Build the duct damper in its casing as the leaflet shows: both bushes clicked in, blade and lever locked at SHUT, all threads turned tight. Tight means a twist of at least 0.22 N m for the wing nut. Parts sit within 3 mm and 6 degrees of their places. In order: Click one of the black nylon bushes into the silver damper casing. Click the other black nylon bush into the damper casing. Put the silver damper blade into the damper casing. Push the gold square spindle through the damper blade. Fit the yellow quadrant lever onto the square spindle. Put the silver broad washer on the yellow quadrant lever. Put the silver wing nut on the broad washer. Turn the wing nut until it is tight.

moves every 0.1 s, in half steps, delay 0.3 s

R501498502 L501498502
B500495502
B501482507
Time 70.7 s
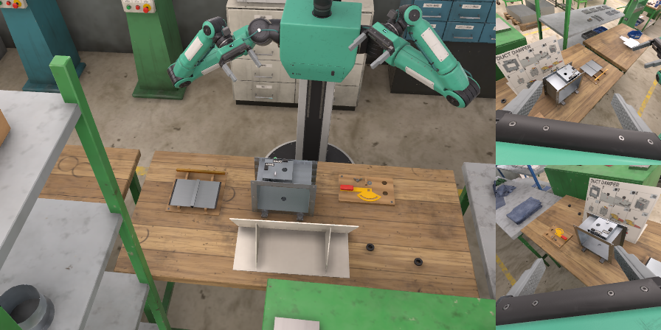C548 R489787620556552435423504436110e412834684 L589759603424547455449498586110e689802605

B503466513
L487498506 B504454517
B504450517
B503456515
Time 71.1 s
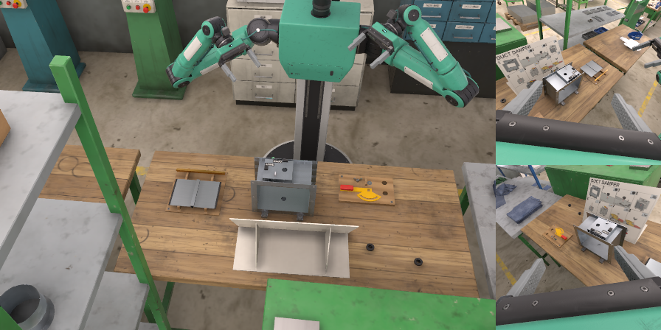C548 R486787619557552437424503435110e406834682 L586759604424546454447497585110e684801608

B502468512
B501484507
hold
L513500501
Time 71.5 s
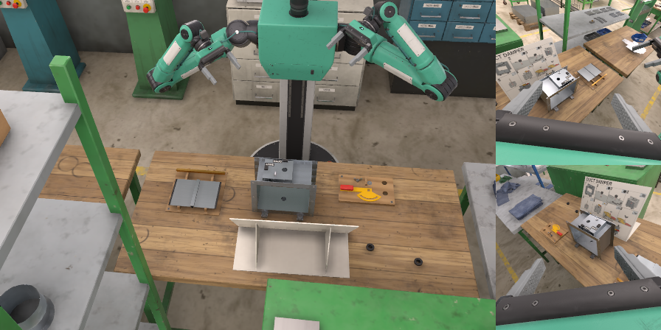C548 R467788618561551439428504431110e389834677 L568759607427547451443498582110e670802616

hold
hold
hold
hold
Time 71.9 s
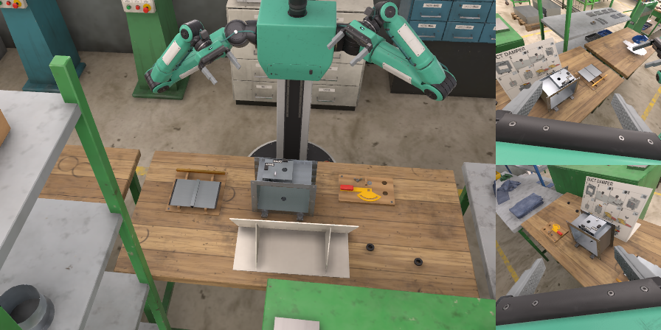C548 R470787617560552439428503431110e388833676 L571759607427547450443497582110e670802616

hold
R505498503
hold
hold
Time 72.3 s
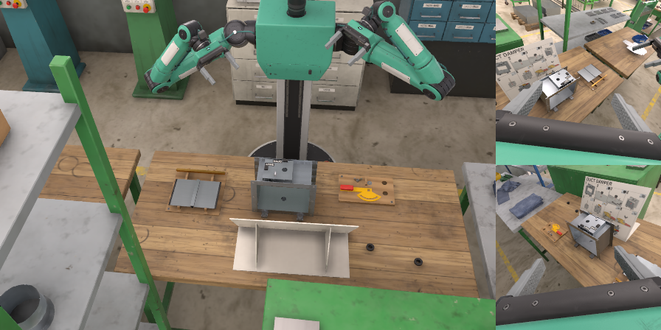C548 R469787618561552439428504431110e388834676 L569759607427547450443498582110e669802616

R497508497497494507460 L504512489500496500460
R494516491495486514460 L510526473500492500460
R490528484492480520460 L516542455500488500460
R489536478491476525460 L521554442500486500463
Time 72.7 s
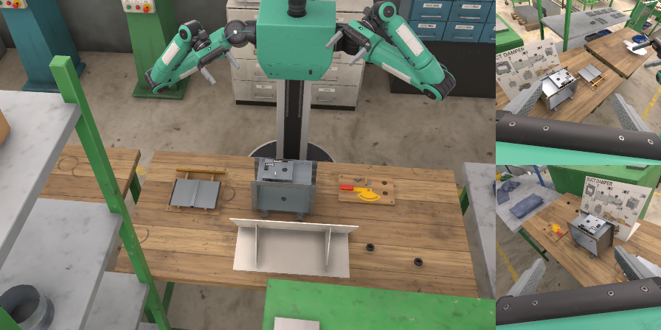C548 R469788617561552440429502430106e388834676 L570760606427547450442498581104e670802617

R486542475490474527470 L525566430500484500500
R481546472490474527500 L529572423500482500500
R481548472490476525500 L529572423500484498500
R481548472491476525500 L529572423500484498500
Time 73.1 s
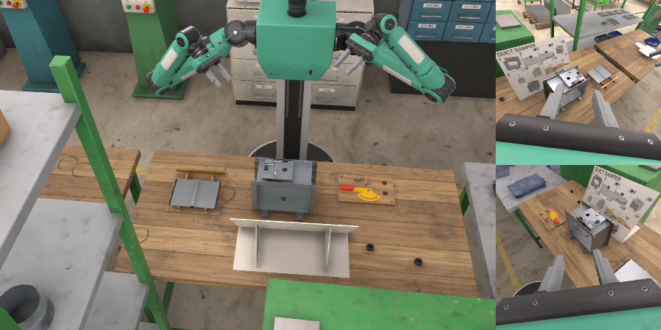C548 R466795612561559447443487419036e390837676 L574772593433547443434497575045e675812623

R480548470492476527500 L531574423500482500500
R480548470490474527500 L533574422500482500500
R480548470490474527500 L536574419500484500500
R479548470490476527500 L537570421500484500500
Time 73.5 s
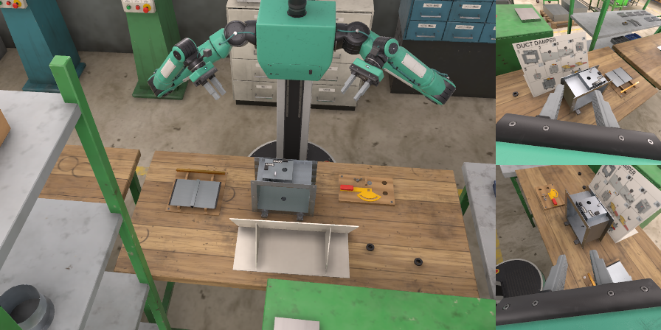C548 R462806606558567454463472412036e391840676 L580788576440548436426498567045e679822632

R479548470490476527500 L537570423500484498500
R479548470490474527500 L539572423500482498500
R478546468490474527500e507506486 L542570424500482500500
R478546468490476527500e509506486 L544568424500484500500
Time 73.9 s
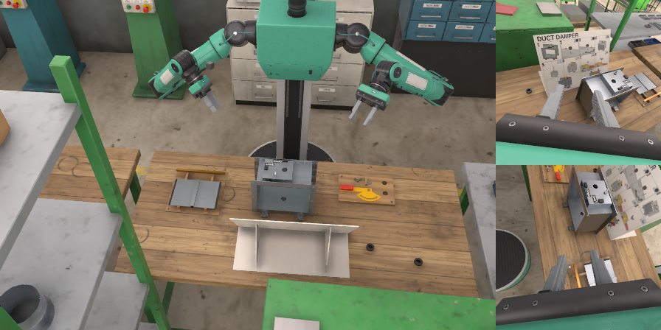C548 R458817599553575460487460409036e392841675 L588803559449549429419498558045e681829638

R478548468490476527500 L546568423500484500500
R478548468490476527500 L546568425500482500500
R479546470491476525500 L546566427500482498500
R479546470491474525500 L548566425498484499500
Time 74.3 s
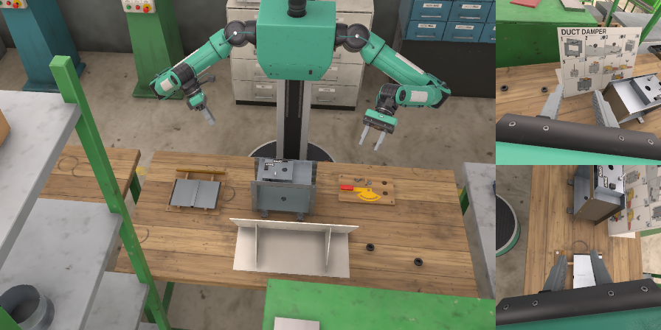C548 R453827591544582464513454412036e393842673 L597819542457549424412498548045e680835641

R476546469490474527500 L550566424498484500500
R478546466490476527500 L550568426500484500500
R478546466490476527500 L552566424500482500500
R478546468490474527500 L550564424500482500500
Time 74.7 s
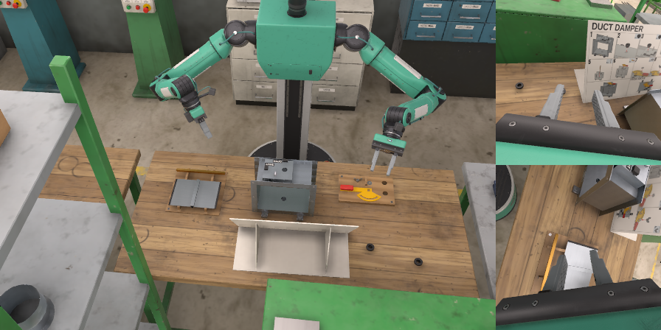C548 R448838584535587466538453420036e393841672 L607834526467549419407499537045e676841640

R476546469490474527500 L550564426500484500500
R476546467490476525500 L552564426500484498500
R478544466490476525500 L552564426500482498500
R478546468490474527500e510510489 L550564426500482500500
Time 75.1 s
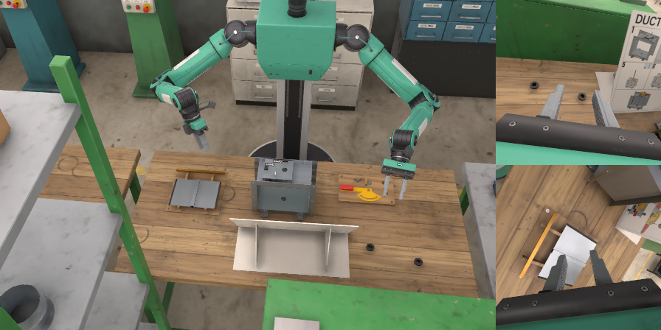C548 R443848577524591465561458433036e394841670 L618849509477550416403499526045e670846636

R478546468490474527500 L550566426498484500500
R478548468490474527500 L549566429498484500500
R478546468490476527500 L542562436500482500500
R481546472490476525500 L538556446500482500500
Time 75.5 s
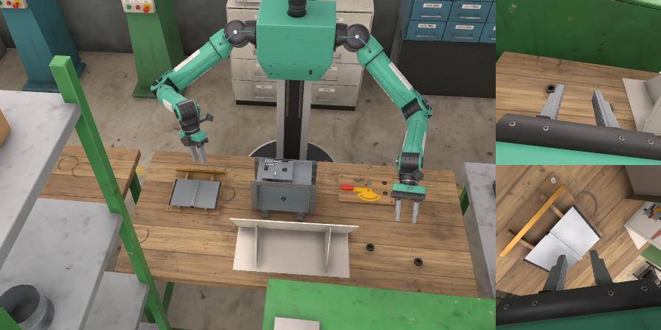C548 R439858569514592463580467449036e395842668 L630864493487550414401499514045e661850630

R482544476490474525500 L530550460500482498500
R485542479490474527500 L520540473500484498500
R489534486490474527500 L511524485498486500500
R492524492490476525500 L505514495498490500500
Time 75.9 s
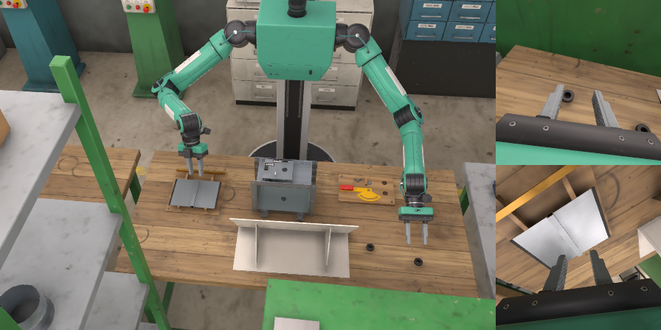C548 R434869562504591458593481467036e396843668 L638877482498550414400500502045e651852622

R495514497491480521500 L500506502500494500500
R498510500494486516500 L500498502
R500504502498492509500
R500500502
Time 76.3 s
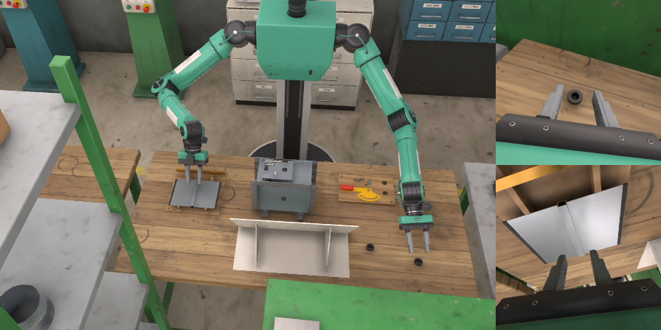C548 R432875560496587452599497485036e395843669 L640882480504550414400500495045e646853620

hold
hold
hold
hold
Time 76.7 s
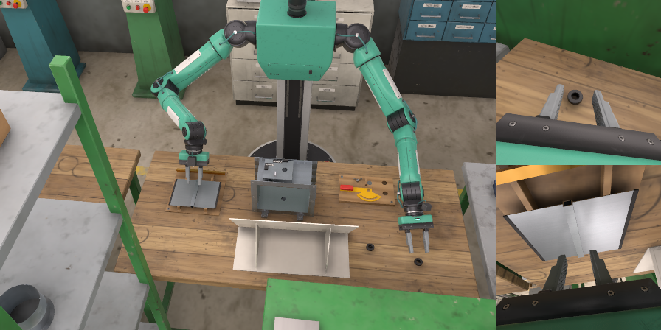C548 R432875560494587451599500489036e395843669 L640882480505550414400500495045e646853620

R501498504 L501496504
R501496504
L501496504
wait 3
L501502498
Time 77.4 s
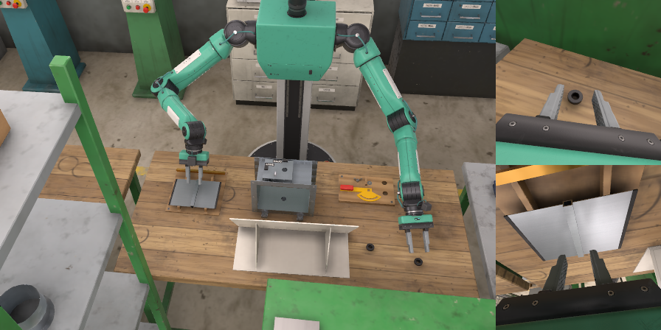C548 R432875560494587451599500489036e395843669 L640881480505550414400500495045e646853620

L502510491
L501520485
L502526481
L501524485
L501520494
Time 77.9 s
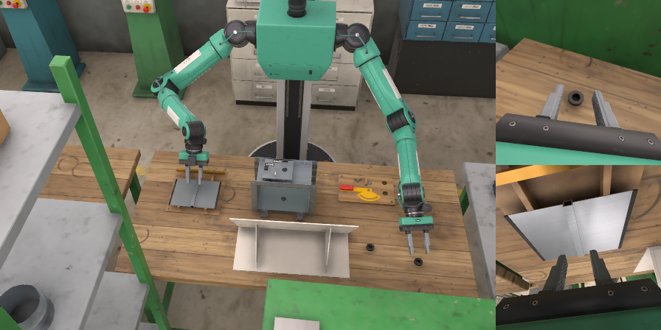C548 R432875560494587451599500489036e395843669 L640884478505550414400500495045e644853618

L500514500
L500506502
L500502502
L500500502
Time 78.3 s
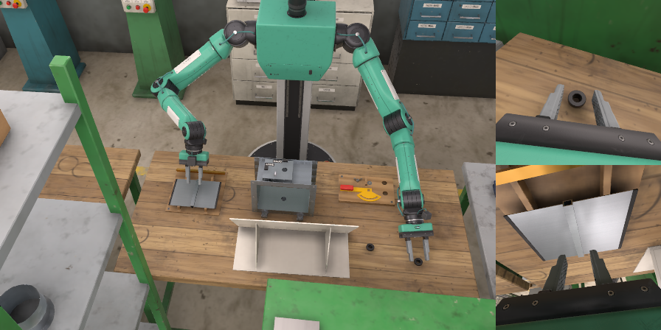C548 R432875560494587451599500489036e395843669 L640889475505550414400500495045e641852616

hold
hold
L501496504500500500481
hold
hold
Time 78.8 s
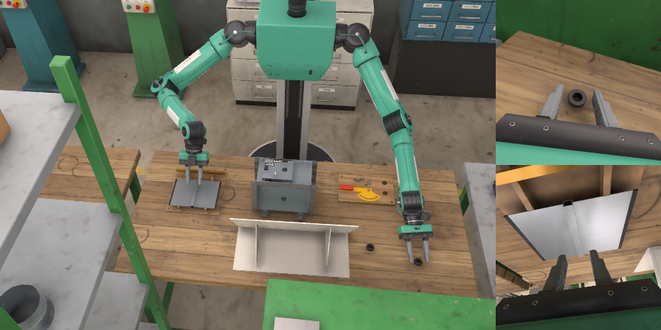C548 R432875560494587451599500489036e395843669 L640890475505550414400500495045e641852616

hold
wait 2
L496482507500500500490
L489466515500500500490
L475454533498500500490
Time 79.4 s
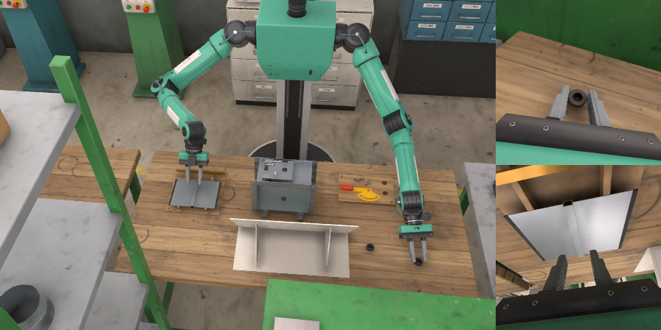C548 R432875560494587451599500489036e395843669 L641890475505550414400500495029e641852616

L457454551
L445454564500500500500
L437454573e522526540
L432454576e545500533
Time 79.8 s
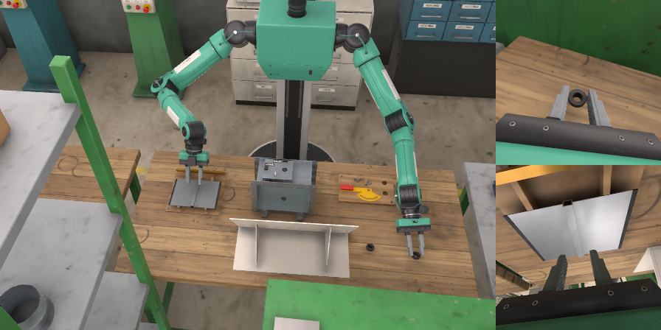C548 R432875560494587451599500489036e395843669 L635882481505550413400500495029e645856622

L432456576e581442512
L433462573502500501500e599392493
L443468571e587366477
L447474570e563362471
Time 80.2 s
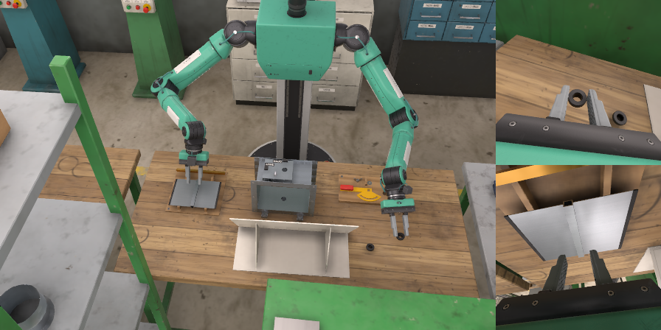C548 R432875560494587451599500489036e395843669 L621872496505549413400501494029e656855629

L449474570e542366469
L447472572e521380468
L446470577e508404473
L443468581504498499500e499430478
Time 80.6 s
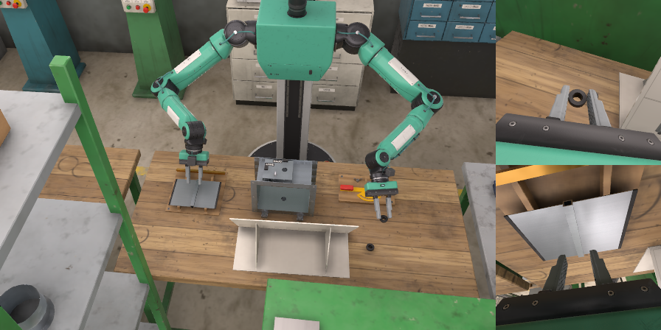C548 R432875560494587451599500489036e395843669 L608865511505550413400500494029e671827624

L440468586e491448478
L438470587e487464478
L440472586e480478478
L439474590e478484476
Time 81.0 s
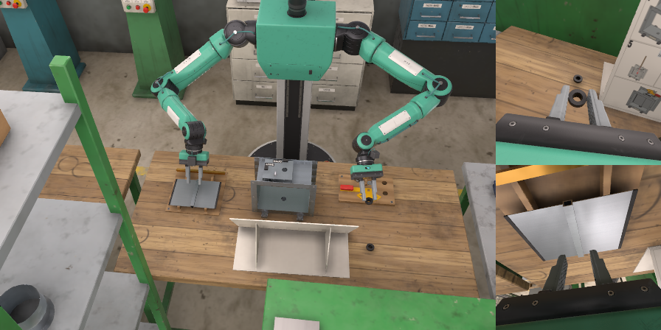C548 R432875560494587451599500489036e395843669 L596859528505551414400500494029e672811620

L441478590e471488472
L439484590500498500500e461492464
L434492588e451494456
L429500583e432498448
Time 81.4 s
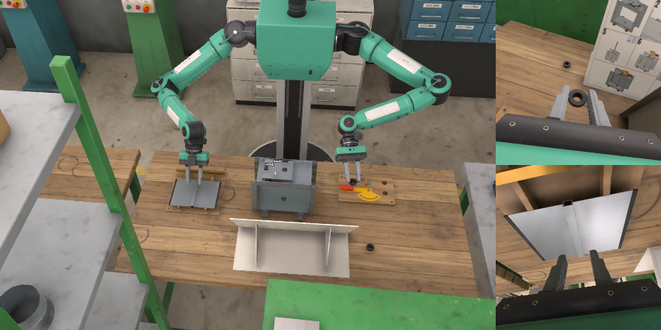C548 R432875560494587451599500489036e395843669 L583854546505551414400500494029e668807616

L421510572e412504441
L413524558e399516440
R500498502 L406536539e385514441
L404544521500498500490e376498443
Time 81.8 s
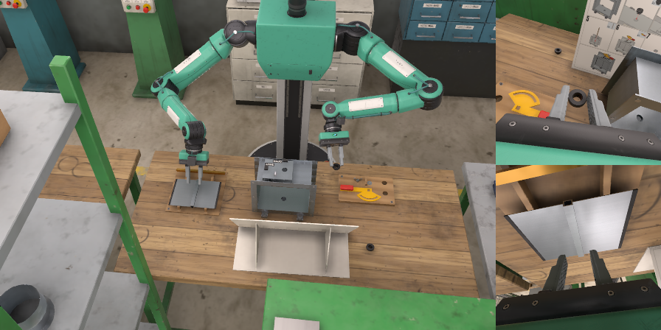C548 R432875560494587451599500489036e395843669 L568854563506551414400500493029e655807605

L407546506500498500490e369474449
L406548495500500500490e363462459
L410550484500500500500e370468471
L414550477e390500485
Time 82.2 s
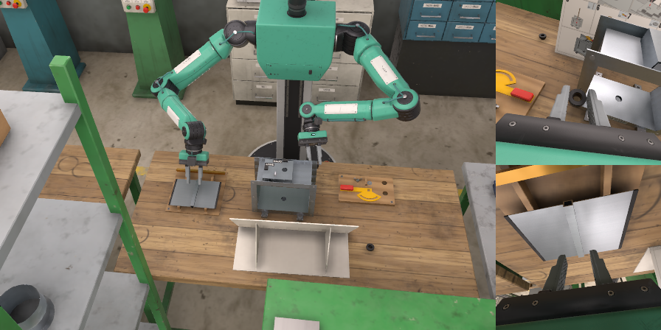C548 R432875560494587451599500489036e395843669 L548863568507551414400500492028e629806593

L423546471500500500500e417526495
L437540470e438532500
L456530469
L473520472
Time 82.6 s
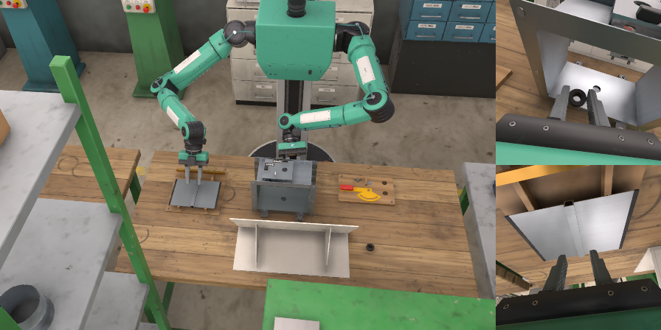C548 R432875560494587451599500489036e395843669 L529874563508550414400501491028e605805589

L485512479
L494504485498500500500
hold
hold
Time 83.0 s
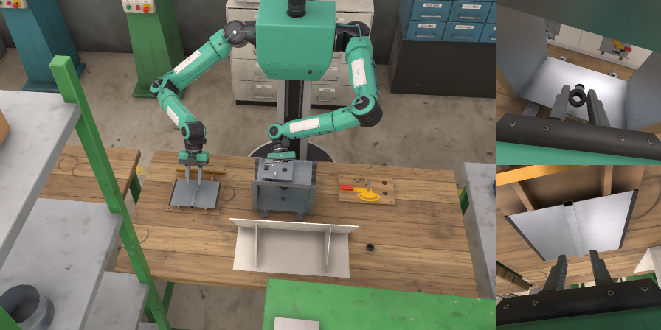C548 R432875560494587451599500489036e395843669 L522880557508550414400501491028e598809590

hold
hold
hold
L504500501
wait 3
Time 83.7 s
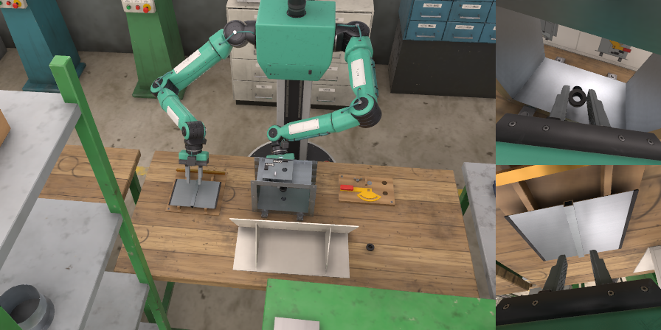C548 R432875560494587451599500489036e395843669 L521880556508550414400500491028e598809590

L503500493
L502504483
L503508470
L502512467
L504514472
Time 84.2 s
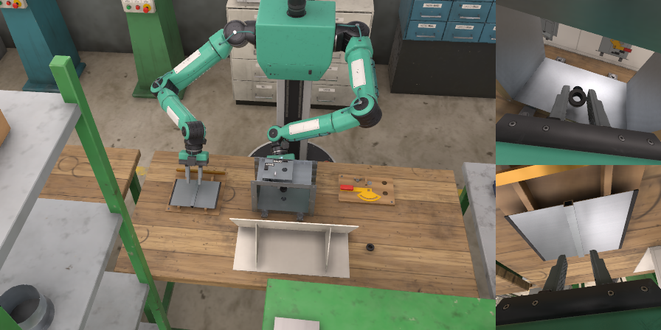C548 R432875560494587451599500489036e395843669 L522880554508550414400501491028e598810590

L502514483
L500514492
L501514498
L501520498
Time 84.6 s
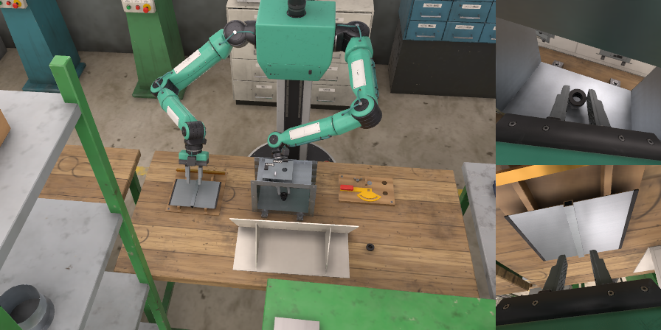C548 R432875560494587451599500489036e395843669 L522883548508550414400501491028e599811590

L501522496
hold
hold
hold
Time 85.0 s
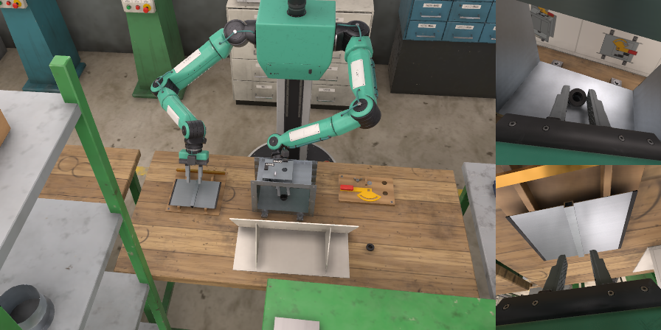C548 R432875561494587451599500489036e395843669 L522884548508549413400501491028e598813590

hold
L504510493e502498500
L504502493e504494499
L508494492e510488498
L513486493
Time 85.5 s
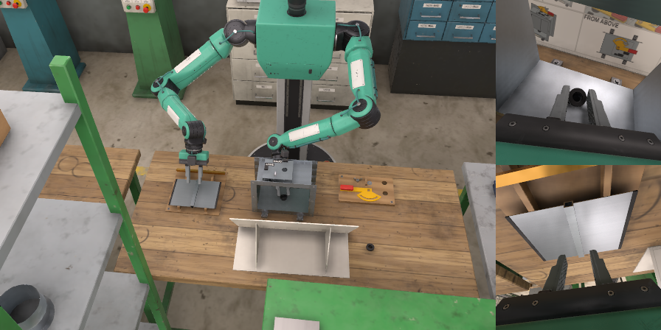C548 R432875560494587451599500489036e395843669 L522885548508549413400501491028e598812590

L522488497
R503494503498500500500 L524498505
L515506505
R501498504 L505508503
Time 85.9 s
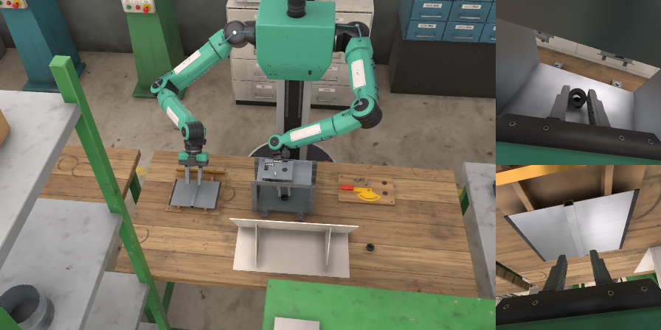C548 R432875560494587451599500489036e395843669 L524883547508550414400500491028e600810590

L503510503
hold
hold
hold
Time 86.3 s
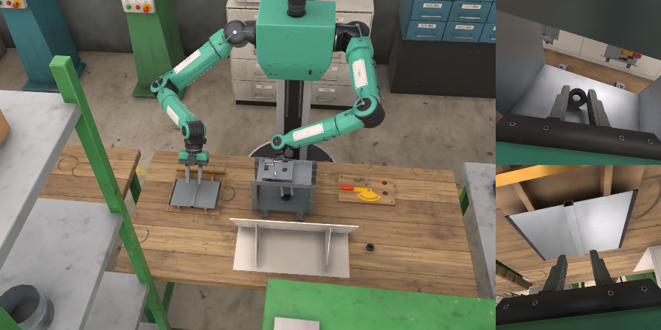C548 R432875560494586450599500489036e395843670 L525883547508549413400500491028e601810590

L505504503504500499510
L505500503
hold
L500494502
hold
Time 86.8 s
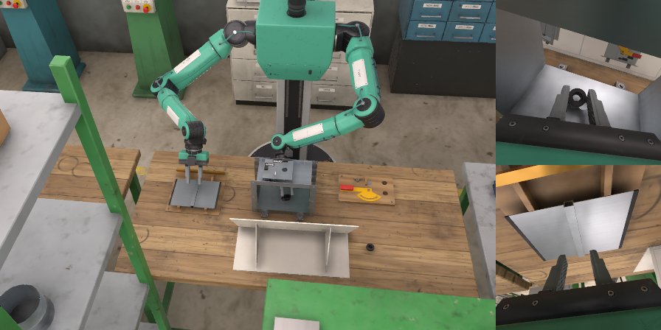C548 R432875560494587450599500489036e395843670 L525884547508549413400500491038e602810590

hold
hold
hold
L502498500
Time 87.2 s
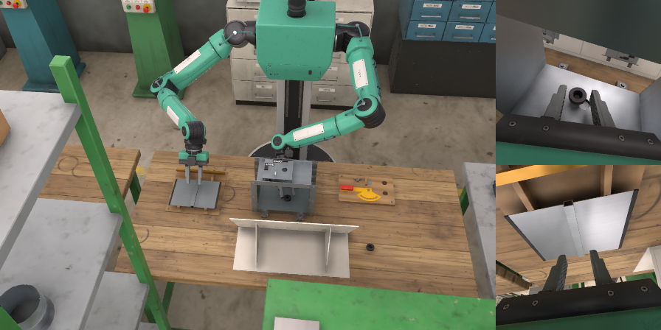C548 R432875560494586450599500489036e395843670 L525883547508550414400501491038e602810590

L503498497499502502500
L503498497499504502500
L503498497
hold
hold
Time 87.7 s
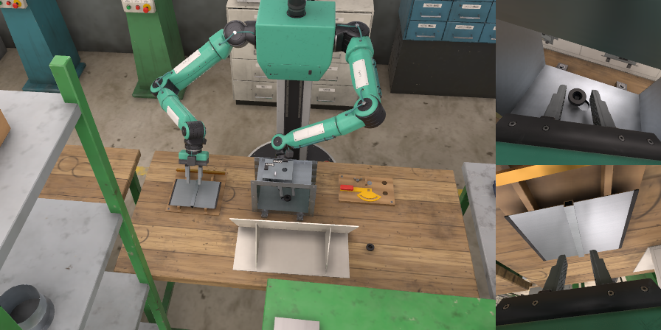C548 R432875560494587450599500489036e395843670 L525883547506550413400500493038e602810590

L502500501500500502462
hold
hold
hold
